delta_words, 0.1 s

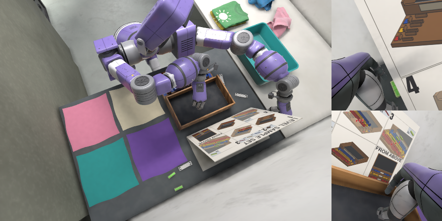R 199 834 318, 1 98 -18, 4 -18 -98, 20, tips 16 23 124, 15 72 125, 7 43 74, -10 40 66. L 602 882 257, -11 99 -7, -55 -1 84, 36, tips 15 -12 125, 15 -82 125, 6 -44 74, -10 -40 66. Base. Camera 933, 4 95 32, 100 -4 0

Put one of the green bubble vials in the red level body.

R right 0 close 1t500500500i500500500m500500500r500500500 L right 1 down 6 near 13 tipaway 0 open 1t500500500i500499500m500500501r500500500 B500500500
